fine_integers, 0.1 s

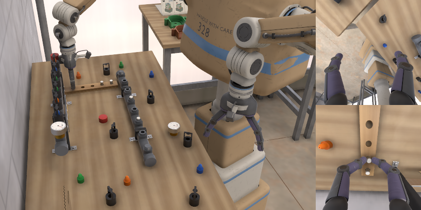R 407 -487 33, 0 1 -100, 38 93 1, 10, tips 0 -12 147, 0 15 147. L 290 275 188, 0 0 -100, 50 -87 0, 126, tips 0 75 146, 0 -74 147. Base. Camera 938 791 840, -50 -66 -56, -80 60 1
40718,-48742,3325,6049,30827,106,1014,0,-1180,14653,0,1494,14668,29043,27522,18835,-30325,-8080,-37,12610,0,7455,14602,0,-7403,14656,0,0,0

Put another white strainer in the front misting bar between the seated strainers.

40695,-48712,4238,6048,30829,104,0,0,-780,14453,0,894,14468,29060,27514,18832,-30329,-8081,-31,12610,0,7456,14602,0,-7403,14656,23,-4,2
